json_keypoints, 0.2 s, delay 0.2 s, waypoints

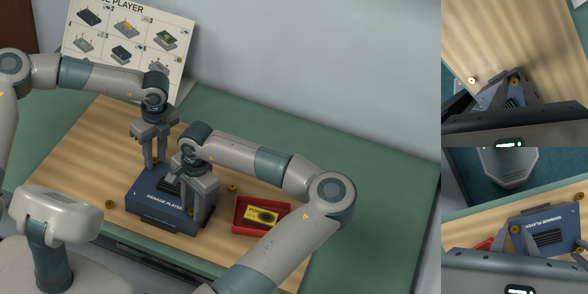R 501 -81 894, 0 0 -100, 41 91 0, 35. L 615 85 893, 0 0 -100, 92 -39 0, 34. Base. Camera -455 -482 2214, 65 23 -72, 40 -91 7
{"right": {"points": [501.5, -81.6, 1014.2, 490.2, -106.1, 894.1, 512.4, -56.2, 894.3]}, "left": {"points": [615.0, 85.3, 1013.1, 640.0, 74.7, 893.1, 590.2, 95.9, 893.1]}, "base": [0.0, 0.0, 0.000]}

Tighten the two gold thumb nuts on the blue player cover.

{"right": {"points": [500.8, -81.1, 1013.1, 499.5, -107.9, 893.0, 502.3, -53.5, 893.2]}, "left": {"points": [615.1, 86.1, 1013.0, 642.1, 85.5, 893.0, 588.0, 87.0, 893.0]}, "base": [0.0, -0.1, -0.001]}
